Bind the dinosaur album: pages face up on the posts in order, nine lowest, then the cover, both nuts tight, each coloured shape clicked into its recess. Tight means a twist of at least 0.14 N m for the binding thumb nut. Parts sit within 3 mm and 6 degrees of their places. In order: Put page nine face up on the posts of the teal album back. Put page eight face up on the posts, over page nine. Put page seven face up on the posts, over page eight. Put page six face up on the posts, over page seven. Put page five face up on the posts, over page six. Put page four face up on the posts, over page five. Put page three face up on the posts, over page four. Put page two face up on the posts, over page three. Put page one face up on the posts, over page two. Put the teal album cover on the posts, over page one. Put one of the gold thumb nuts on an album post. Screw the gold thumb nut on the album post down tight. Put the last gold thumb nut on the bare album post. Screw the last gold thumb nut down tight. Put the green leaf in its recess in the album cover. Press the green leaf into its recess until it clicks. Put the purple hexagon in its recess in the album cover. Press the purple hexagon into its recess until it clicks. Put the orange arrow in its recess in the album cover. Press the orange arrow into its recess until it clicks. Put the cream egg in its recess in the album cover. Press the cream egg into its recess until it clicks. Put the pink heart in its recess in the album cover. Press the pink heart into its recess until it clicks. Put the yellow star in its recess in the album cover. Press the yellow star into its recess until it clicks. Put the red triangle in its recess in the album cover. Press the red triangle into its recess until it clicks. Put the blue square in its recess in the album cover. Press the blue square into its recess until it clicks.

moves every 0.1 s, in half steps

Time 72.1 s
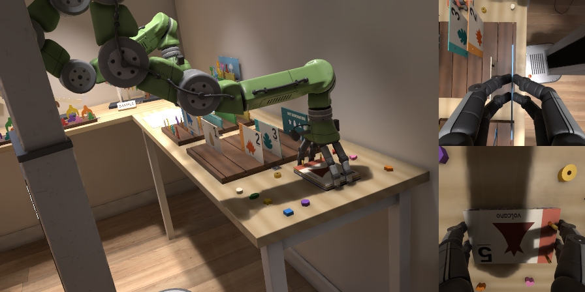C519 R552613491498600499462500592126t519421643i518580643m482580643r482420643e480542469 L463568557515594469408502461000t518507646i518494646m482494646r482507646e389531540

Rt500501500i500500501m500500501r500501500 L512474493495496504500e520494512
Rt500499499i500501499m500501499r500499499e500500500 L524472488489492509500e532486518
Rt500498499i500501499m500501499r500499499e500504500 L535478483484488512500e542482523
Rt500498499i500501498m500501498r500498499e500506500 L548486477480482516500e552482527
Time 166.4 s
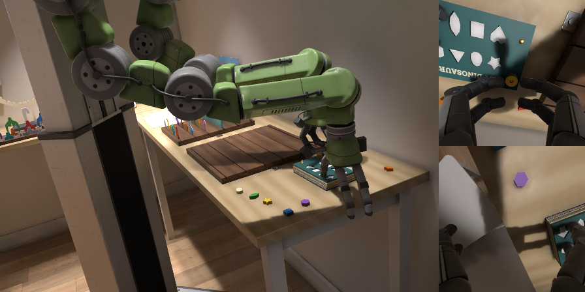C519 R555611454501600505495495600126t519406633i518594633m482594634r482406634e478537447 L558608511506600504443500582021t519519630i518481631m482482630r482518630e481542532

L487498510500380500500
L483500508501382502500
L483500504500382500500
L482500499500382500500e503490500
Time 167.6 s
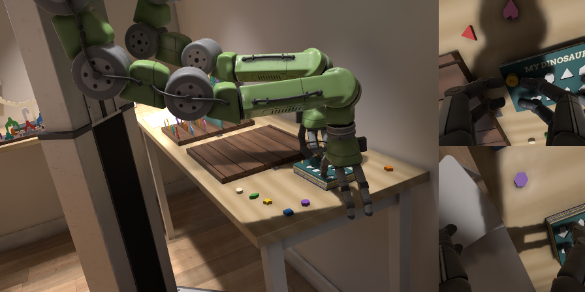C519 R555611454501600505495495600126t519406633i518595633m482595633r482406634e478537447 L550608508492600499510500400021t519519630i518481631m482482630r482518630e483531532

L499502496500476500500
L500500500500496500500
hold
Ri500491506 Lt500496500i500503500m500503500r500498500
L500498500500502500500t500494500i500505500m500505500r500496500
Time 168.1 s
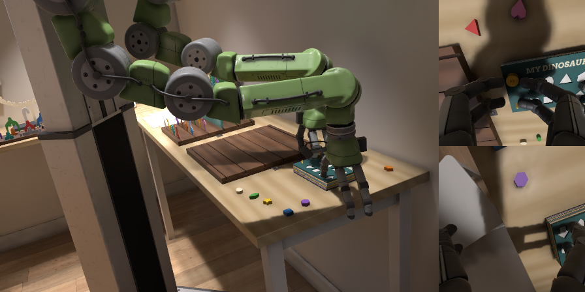C519 R555611454501600505495495600126t519406633i518595633m482594633r482406634e478537447 L550608508492600498521500402020t519518630i518482631m482482630r482518630e483531532

L500498500500504500500
L500498500500506500500t500499500i500505500m500505500r500496500
Ri500490506 L500500503500510500500t500502500i500500499r500496500
L499500506500536500500t500499498i500505497m500503498r500497498
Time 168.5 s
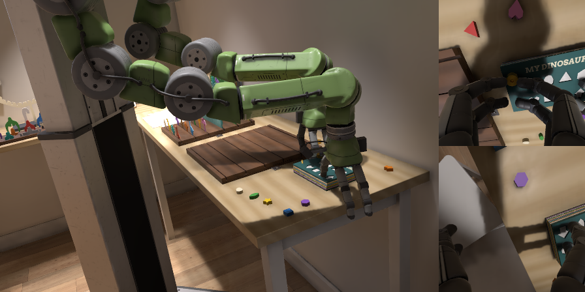C519 R555611454501600505495495600126t519406633i518595633m482594633r482406634e478537447 L550608508492600499516500401014t519515630i518485631m482488630r482513630e483531532

Re499502508 L500500510500566500500t500498499i500505497m500503498r500497498e498516501
Rm500490506 L503500513500592500500t500496499i500506498m500504498r500497498
L507500515500610500500i500507498r500497499
L508500514500616500500t500495498i500508496m500504498r500496499
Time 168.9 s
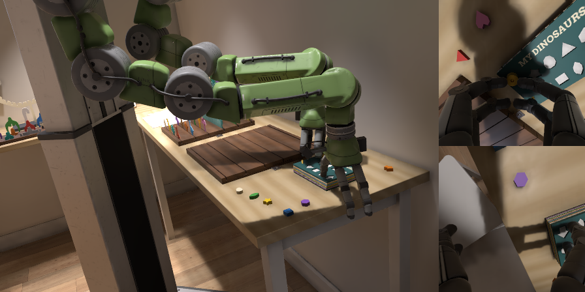C519 R555611454501600505495495600126t519406633i518594633m482594633r482406634e478537447 L550608511493600504454500411014t519515630i518485631m482492628r482510628e482534532

L512500511500618500500t500494497i500510495m500504498r500496498
L515502509500620500500t500493497i500511495m500504498r500496498
L517502505500620500500i500512494m500504498r500496498
L517502502500618500500
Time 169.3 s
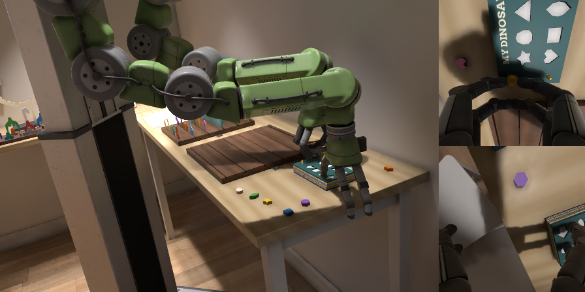C519 R555611454501600505495495600126t519406633i518594633m482594633r482406634e478537447 L553608513498600508402500478013t519515631i518485631m482494627r482507627e482537532

L516502498500618500500t500492496i500514493m500505498r500495498
L515502493500618500500
L515502490500620500500t500491495i500516492m500506497r500494497
L512502486500620500500
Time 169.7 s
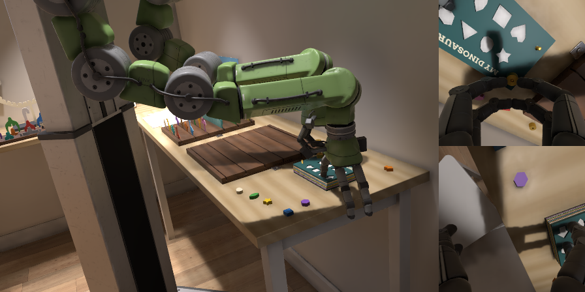C519 R555611454501600505495495600126t519406633i518594633m482594633r482406634e478537447 L557608512504600506421500561013t519514631i518485631m482494628r482507628e482540532

L508502484500620500500
L505502483500618500500i500514492m500505497r500495497
L501502482499618498500t499492495m500504497
L496502483500618500500t499492496i500513493m500504498r500496498
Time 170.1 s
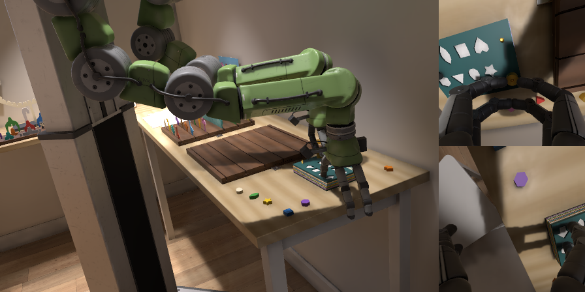C519 R555611454501600505495495600126t519406633i518594633m482594633r482406634e478537447 L559608509508600500497500600013t519515631i518486631m482494628r482507628e481543532

L493502482500618500500
L490502485500618500500t500493496m500503498r500497498
L487502487500620500500i500512493
L484502490500620500500
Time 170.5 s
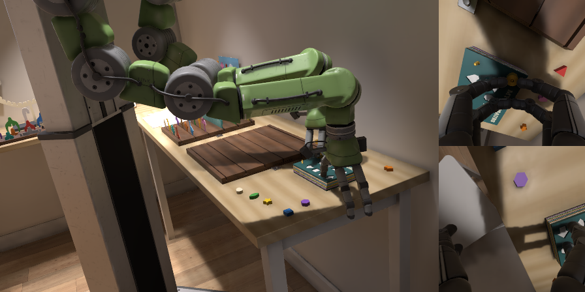C519 R555611454501600505495495600126t519406633i518594633m482594633r482406634e478537447 L557608505505600494575500566013t518514631i518486631m482494628r482507627e481545532

L484502492500618500500
Ri500491506 L482502497500620500500
L480502501500620500500
L481502505498618501500
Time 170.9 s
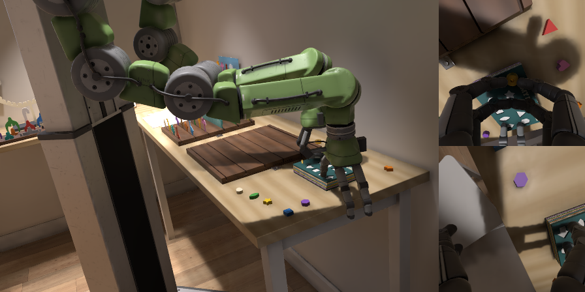C519 R555611454501600505495495600126t519406633i518594633m482594633r482406634e478537447 L554608504500600493600500495013t518515631i518486631m482494627r482507627e481547532

L485502507498610501500
L491502505500572500500
Rm500491506 L497502502500528500500
Lt500492496i500513493m500504498r500496498
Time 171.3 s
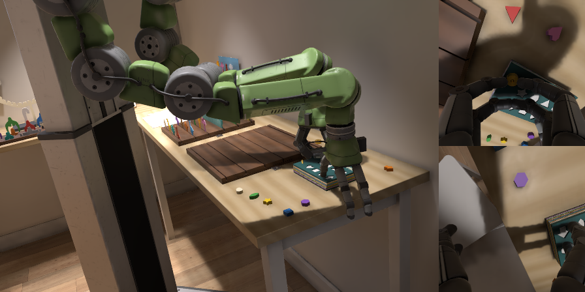C519 R555611454501600505495495600126t519406633i518594633m482594633r482406634e478537447 L551608505495600494577500436013t518515631i518486631m482494627r482507627e481548532

hold
Lt500494497i500510495r500497499
L499502498500498500500t500498499i500504499m500501500r500499500
L499502498500496500500t500501500i500499500m500499500r500501500
Rm500490506 L499502498500494500500t500502500m500498500r500501500
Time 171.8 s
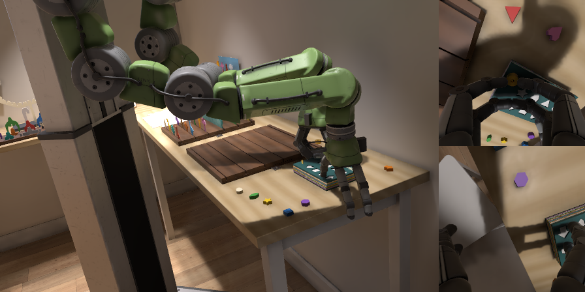C519 R555611454501600505495495600126t519406633i518595633m482595633r482406634e478537447 L551608505495600494577500436013t518515631i518486631m482494628r482507628e481548532

Ri500490506 L502502499500486500500t500503500i500497500m500498500r500502500
L507502497500448500500t500503500i500496500m500497500r500503500
Re499502508 L513500494500406500500t500505500i500494500m500492501r500508501e500502500
L516498495500386500500t500503500i500496500m500490502r500509502
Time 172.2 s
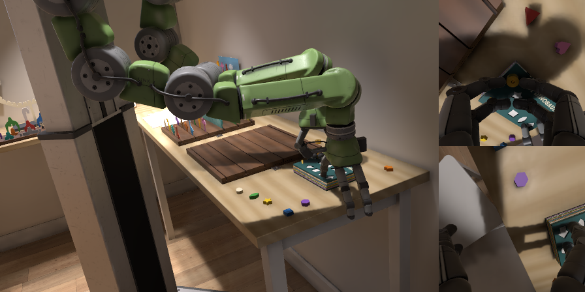C519 R555611454501600505495495600126t519406633i518594633m482594633r482406634e478537447 L553608504497600493595500469021t518519631i518482631m482490628r482511628e481548532

Rm500490506 L519498498500382500500i500498500m500491502r500508502
L517500502500382500500
L515500506500382500500t500499500m500497501r500503501
L513500510499382498500m500498501
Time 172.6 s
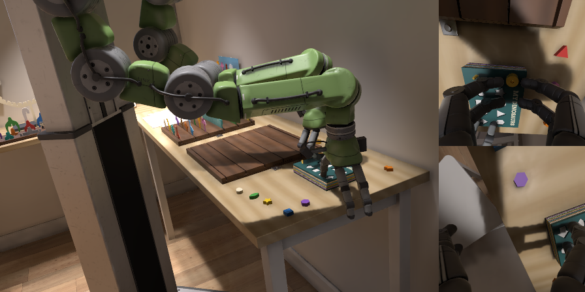C519 R555611454501600505495495600126t519406633i518594633m482594633r482406634e478537447 L557608505504600494585500553025t518520631i518480631m482482630r482518630e481546532

L513500513499382498500
L507500515500382500500
L505500516500380500500
L501502517500382500500
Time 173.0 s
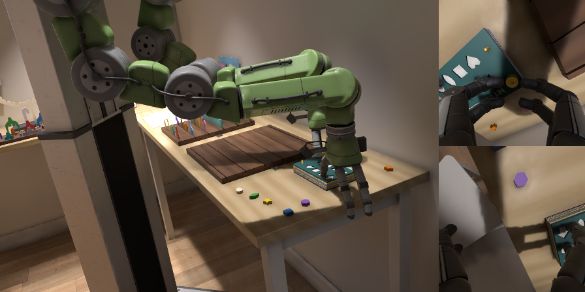C519 R555611454501600505495495600126t519406633i518594633m482594633r482406634e478537447 L559608508508600499513500599024t518520631i518480631m482481631r482519630e481544532

L497506518500382500500
L492508516500382500500
L493508513500390500500
L493504508500430500500
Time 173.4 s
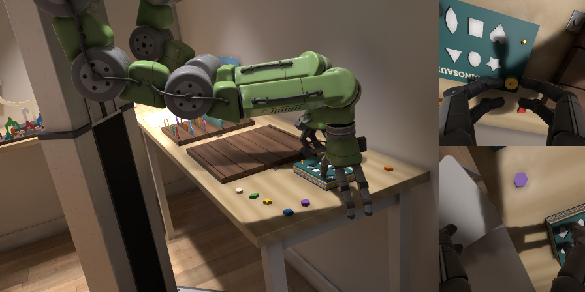C519 R555611454501600505495495600126t519406633i518594633m482594633r482406634e478537447 L558610512506600505434500575023t518520631i518480631m482481631r482519630e481541532

hold
L498502501500496500500
hold
Lt500497500i500503500m500503500r500498500
L500502500t500495500i500505500m500505500r500495500
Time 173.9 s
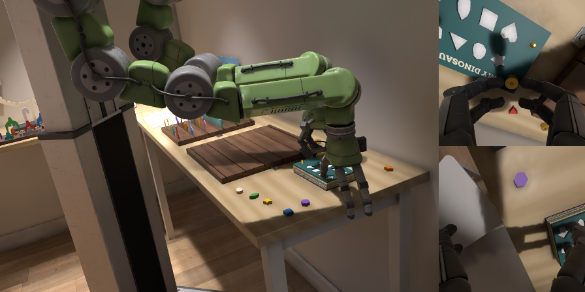C519 R555611454501600505495495600126t519406633i518594633m482594633r482406634e479537447 L557610512505600506425500566023t518519631i518480631m482481631r482519630e481541532

L502502499501504502500
L502502499501506502500t500496500i500505500m500505500r500495500
L500502500502506499500t500502500i500499500m500505500r500495500
Lt500498498i500506497m500506497r500495497
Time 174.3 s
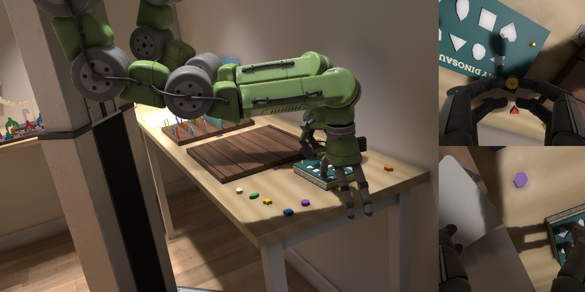C519 R555611454501600505495495600126t519406633i518594633m482594633r482406634e479537447 L558610512505600506427500569017t518516631i518483631m482487631r482513630e482541532

L500502500500510500500t500489492i500519488m500517488r500483489
L503502495500544500500t500481487i500529479m500525479r500475480
L507500489500582500500t500480487i500530477m500523481r500477481
L506500485500606500500t501479487i500531478m500522484r500478484
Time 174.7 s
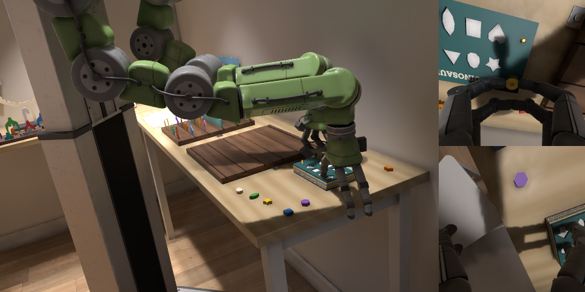C519 R555611454501600505495495600126t519406633i518594633m482594633r482406634e478537447 L559610511507600504452500588014t518515629i518484629m482494625r482506625e481542532

L505500483500616500500t501481488i500529480m500519487r500481487
L499500483500620500500
L495502484500612500500t499483489i500528481m500517488r500482488
L497502490500570500500t499484490i500526483m500516489r500484489
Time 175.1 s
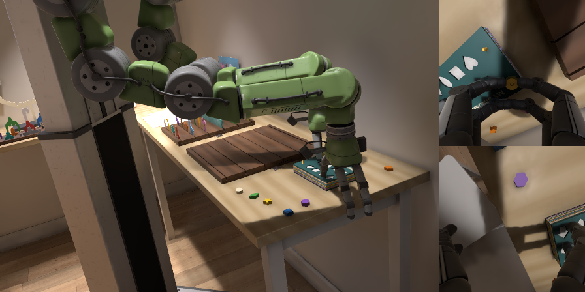C519 R555611454501600505495495600126t519406633i518594633m482594633r482406634e479537447 L559610507508600497533500594013t519514630i518485630m482495626r482506627e481544532

L498502497500528500500t499486491i500524485m500514491r500486491
Lt500489493i500519489m500510494r500490494
Lt500493496i500514493m500505498r500495498
Rm500491506 L499502498500504500500m500504498
